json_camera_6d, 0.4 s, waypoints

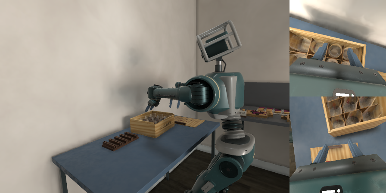R 266 92 1464, -26 93 -26, -80 -6 59, 64. L 35 115 1414, -47 74 48, 59 -15 80, 64. Base. Camera 1281, -4 -99 -15
{"right": {"position": [0.266, 0.092, 1.464], "rotation": [-0.537, -0.359, -0.764, -0.804, -0.056, 0.592], "gripper": 0.064}, "left": {"position": [0.035, 0.115, 1.414], "rotation": [-0.663, -0.654, 0.364, 0.586, -0.151, 0.796], "gripper": 0.064}, "base": [0.000, 0.000, 0.000]}

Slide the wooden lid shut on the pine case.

{"right": {"position": [0.266, 0.092, 1.464], "rotation": [-0.535, -0.361, -0.764, -0.803, -0.064, 0.593], "gripper": 0.064}, "left": {"position": [0.035, 0.109, 1.413], "rotation": [-0.664, -0.653, 0.363, 0.586, -0.154, 0.796], "gripper": 0.064}, "base": [0.000, 0.000, 0.000]}
